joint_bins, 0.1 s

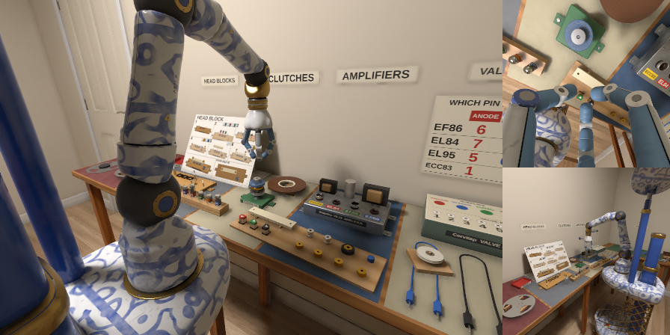R joints 4 10 7 107 -2 64 93, 458 16 977, -1 -1 -100, 3 -100 1, 19, tips 0 -22 144, 13 8 142, -13 8 143. Torso joints 458. Base. Camera -157 -395 1220, 76 55 -35, 57 -82 -4

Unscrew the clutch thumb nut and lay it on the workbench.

120 139 125 121 127 125 162 70 128 128 128 128 128 128 128 128 128 128 128 128 128
